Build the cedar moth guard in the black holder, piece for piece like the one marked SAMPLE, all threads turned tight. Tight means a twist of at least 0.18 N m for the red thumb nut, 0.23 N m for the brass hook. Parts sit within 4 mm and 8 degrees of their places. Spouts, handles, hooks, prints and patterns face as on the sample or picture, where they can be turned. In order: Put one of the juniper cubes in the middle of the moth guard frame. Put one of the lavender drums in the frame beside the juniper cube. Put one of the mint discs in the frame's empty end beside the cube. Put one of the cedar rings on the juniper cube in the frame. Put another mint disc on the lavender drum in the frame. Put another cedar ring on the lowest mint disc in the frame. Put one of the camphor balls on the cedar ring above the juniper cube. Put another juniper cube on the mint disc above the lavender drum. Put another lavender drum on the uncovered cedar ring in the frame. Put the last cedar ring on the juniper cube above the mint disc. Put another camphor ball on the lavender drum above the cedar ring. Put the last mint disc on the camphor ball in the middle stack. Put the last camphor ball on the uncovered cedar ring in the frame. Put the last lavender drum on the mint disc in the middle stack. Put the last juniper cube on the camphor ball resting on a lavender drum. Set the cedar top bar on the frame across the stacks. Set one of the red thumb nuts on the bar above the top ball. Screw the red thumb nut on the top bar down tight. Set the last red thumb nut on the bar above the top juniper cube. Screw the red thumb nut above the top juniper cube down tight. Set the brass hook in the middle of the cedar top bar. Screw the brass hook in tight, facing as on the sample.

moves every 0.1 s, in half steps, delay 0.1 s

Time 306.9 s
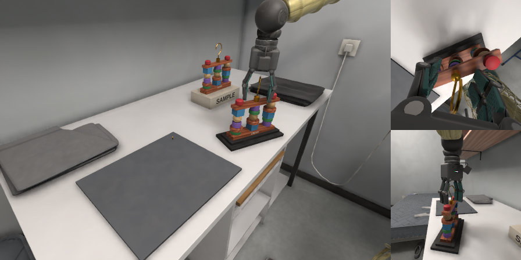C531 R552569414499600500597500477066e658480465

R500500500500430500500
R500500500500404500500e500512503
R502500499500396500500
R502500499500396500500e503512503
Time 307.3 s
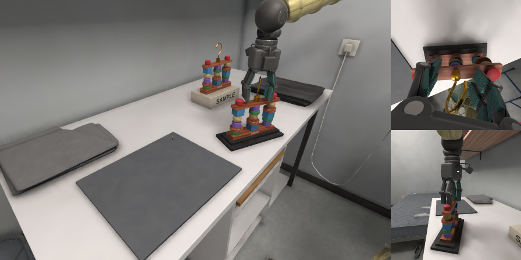C531 R552569414500600500596500529066e658482465

R499498498500396500500
R499498498500394500500e500512503
R499500498500394500500
R500500500498396501500e503512503
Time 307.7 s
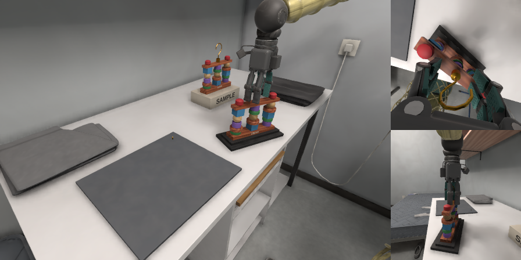C531 R552569414500600500547500588066e658484466

R500498500498396501500
R502500499500394500500e503510503
R500500497500394500500
R499500498500396500500e500510503
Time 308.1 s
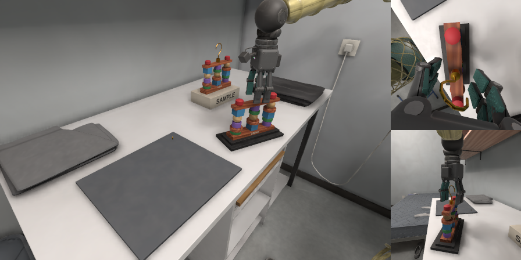C531 R553569414500600500471500596066e658486466

R499498498501396502500
R500500500498394501500e501508502
R500500500498394501500
R500500500500396500500e503510503
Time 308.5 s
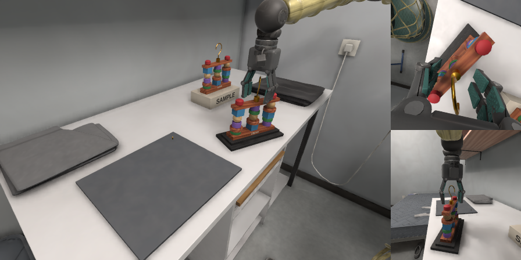C531 R552569414500600500412500547066e659487467

R500498497501396502500
R499498498500396500500e500512503
R500498500500396500500
R500500500500396500500
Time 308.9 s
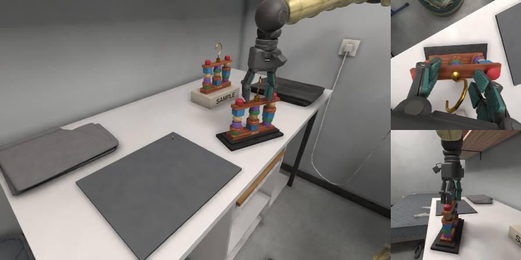C531 R552568414500600500402500480066e658489467

R500500497498394501500e500504500
R500500497498394501500
R500500500500396500500e503510503
R500500500500424500500
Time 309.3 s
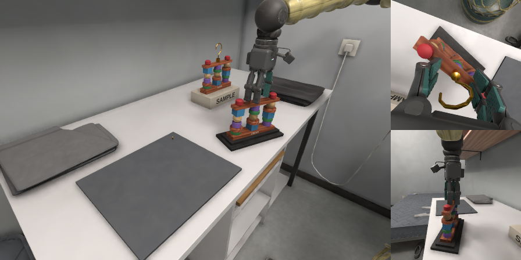C531 R552569414500600500453500412066e659490467

R499500498500464500500
R499498498
hold
R502498499500500500460
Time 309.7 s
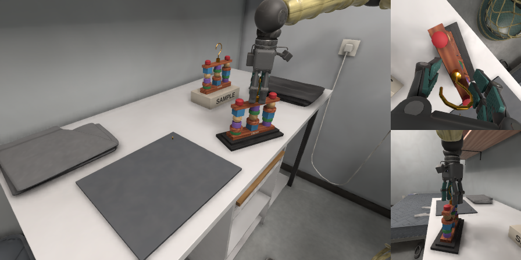C531 R552569414500600500477500403066e659490467

R500500500500500500460
R499500498500500500460
R499500498500500500460
hold
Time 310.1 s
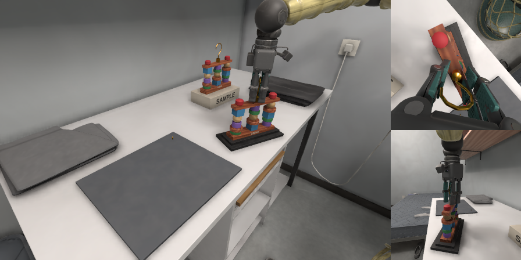C531 R552569414500600500477500403024e659490467

hold
R502498499500510500500
R502498499500548500500
R500498500500584500500e499500498
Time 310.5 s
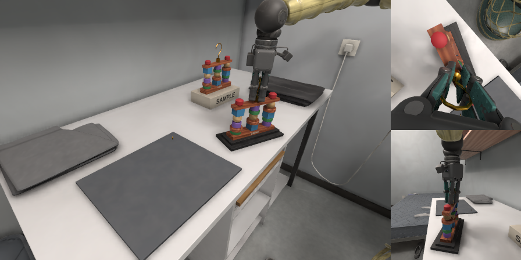C531 R552569414500600500470500405014e659490467

R499500498502600499500
R500500497502602499500
R502498499500602500500e502496499
R500498500500602500500
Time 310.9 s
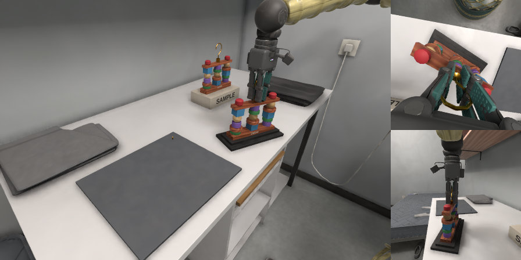C531 R552569414500600500419500441014e659489467

R500498500500602500500e499496498
R500500500502602499500
R502500499500602497500e500494500
R502500499499602498500
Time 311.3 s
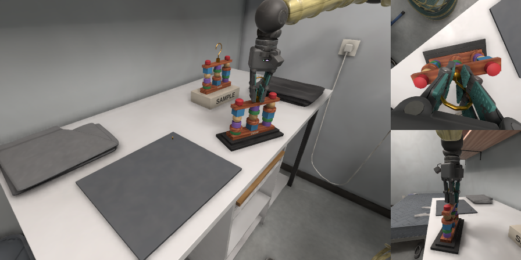C531 R552569414500600500403500523014e659488467

R502500499500604500500e497494497
R500500500502604499500
R500500500500602497500e496494498
R500500500500602497500
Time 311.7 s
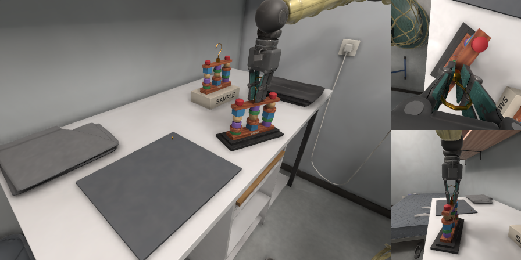C531 R552569414499600500446500584014e659486466

R502500499502602499500e495490497
R500500497502602499500
R502500499502602499500e496494498
R500500500499602498500
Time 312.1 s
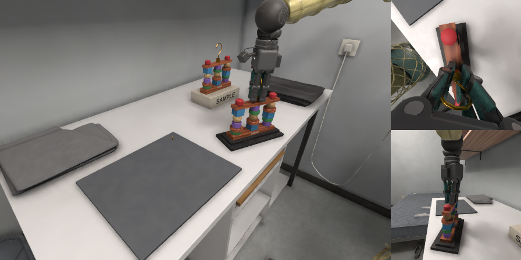C531 R552569414499600500519500598014e658484466

R500500500499602498500e499494498
R500500500500604497500
R502500499502606499500e497492497
R502500499502598499500
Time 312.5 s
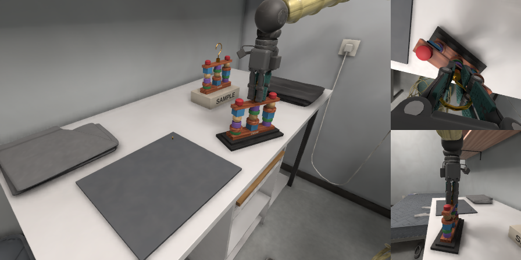C531 R552569414500600500581500559014e658482465

R502500499500560500500
hold
hold
R500500500499506498540
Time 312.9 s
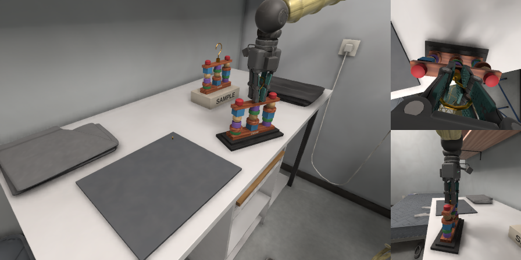C531 R552569414499600500596500529014e658481465

R500500500499504498540
R502500499499504498540
R500500497500504500538
R499500498
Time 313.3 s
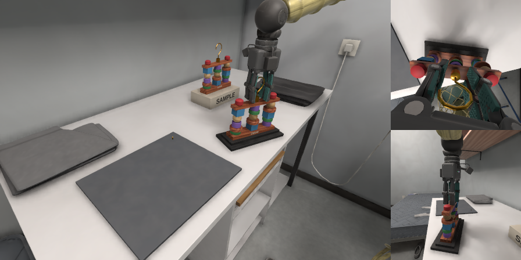C531 R553569414500600500596500528055e658481465

hold
hold
R500492500
R500480500
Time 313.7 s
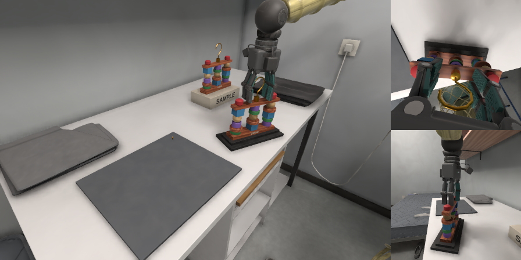C531 R552568414500600500596500527062e658481465

R499462498e510492499
R500446497e511490498
R499432498e515480495
R500420500e511474491
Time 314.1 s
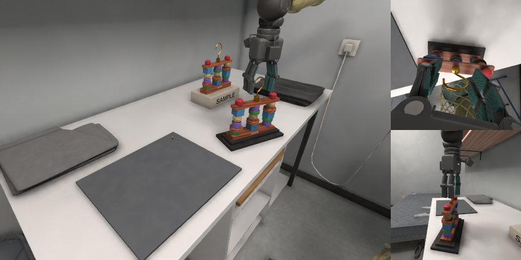C531 R552558414500600500596500527062e660478464

R499416498e513472491
R499420498e511472491
R500434500e508480493
R500454500
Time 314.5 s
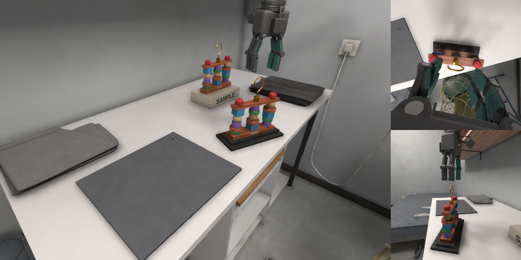C531 R553541414499600500596500527062e663473463

R499476498
R499490498
hold
hold
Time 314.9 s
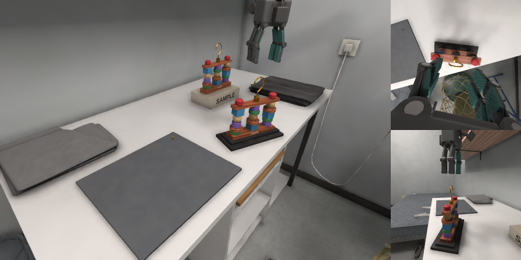C531 R552538414500600500596500527062e663472462

hold
hold
hold
hold
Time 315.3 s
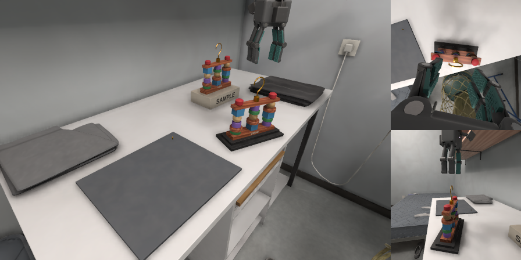C531 R553538414500600500596500527062e663472462

hold
hold
hold
hold
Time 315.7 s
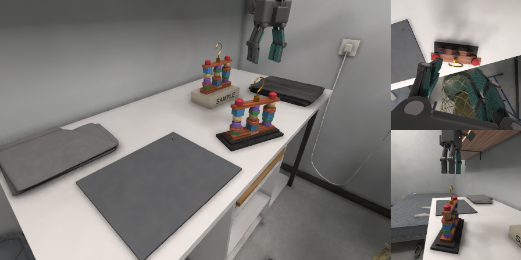C531 R553538414500600500596500527062e663472462

done
